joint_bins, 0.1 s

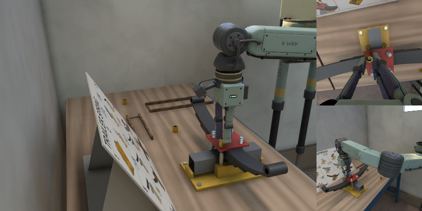R joints -63 103 85 88 78 95 0, 756 168 136, 1 1 -100, -45 -89 -1, 17. Torso joints 621. Base. Camera 1268 666 515, -49 -78 -39, -84 54 -3

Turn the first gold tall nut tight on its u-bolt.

128 126 127 127 129 129 158 21 128 128 128 128
